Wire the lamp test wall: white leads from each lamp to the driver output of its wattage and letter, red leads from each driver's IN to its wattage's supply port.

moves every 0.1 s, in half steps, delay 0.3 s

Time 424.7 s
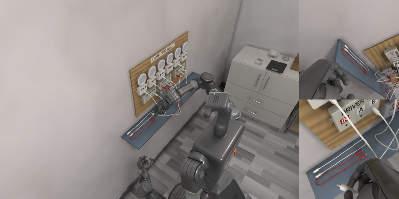C543 R492763494441568456501555583000t518536606i519556608m506546563r490543555l478542551e586725536 L482786424558506581578468447009t518470606i517435608m506457574r490460566l479461560e536807335

R508466500484520497500e510474498
R506474500488516499500t502516490i503484489e512462495
R506474500488514499500t502511493i503488492m500500499r499501499l500500499e527428487
R506476496488512497500t502509495i502491494e537378468
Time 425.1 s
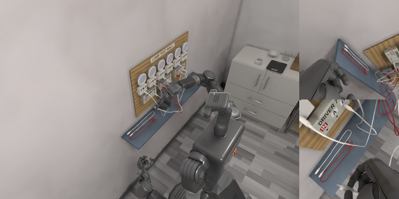C543 R496749494431559459523572565000t518536606i519556608m506546563r490543555l478542551e588720536 L482786424558506581578468447009t518470606i517435608m506457574r490460566l479461560e536807335

R508472500488514497500t501510495i502490494e546350448
R510466502486520499500t501512493i502488492r500500501l501500501e545368442
R512462507484522499500t502514492i503486491m500500501e539398444
R508474504488516499500i502487491e522442463
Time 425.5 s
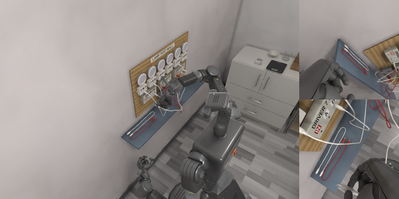C543 R497745494427556461530577556000t518536606i519556608m506546562r490544555l478542550e592706534 L482786424558506581578468447009t518470606i517435608m506457574r490460566l479461560e536808335

Rt501509495i500490494m500499500
hold
hold
R500498502
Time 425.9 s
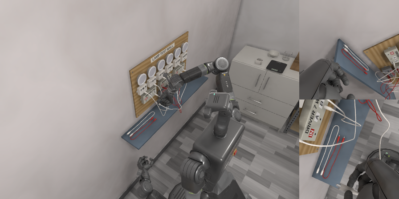C543 R499738495423553466536582545000t518536606i519556608m506546562r490544556l478542551e599686523 L482786423558506581578468447009t518470606i517435608m506457574r490460566l479461560e536808335

hold
hold
hold
hold
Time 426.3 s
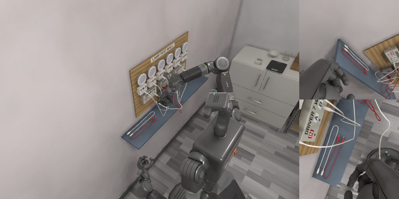C543 R499738495423553466537582544000t518536606i520556608m507545562r490544556l478542551e599685523 L482786424558506581578468447009t518470606i517435608m506457574r490460566l479461560e536807335

hold
hold
hold
hold
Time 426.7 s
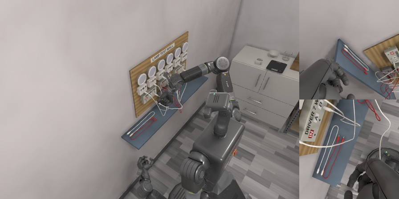C543 R499738495423553466537582544000t518536606i520556608m507545562r490544556l478542551e599685523 L482786424558506581578468447009t518470606i517435608m506457574r490460566l479461560e536807335

hold
hold
hold
hold
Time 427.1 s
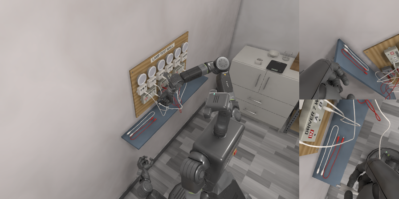C543 R499738495423553466537582544000t518536606i520556608m507545562r490544556l478542551e599685523 L482786424558506581578468447009t518470606i517435608m506457574r490460566l479461560e536807335

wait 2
B500499500
B500495500
B500487500
B500478500
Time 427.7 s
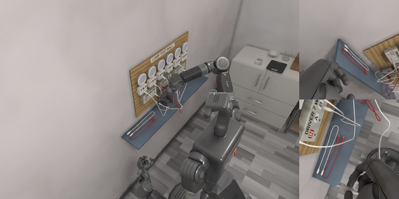C543 R499738495423553466537582544000t518536606i520556608m507545562r490544556l478542551e599685523 L482786424558506581578468447009t518470606i517435608m506457574r490460566l479461560e536807335

R506500508498500500500 B500470500
B500463500
B500457501
B500450501
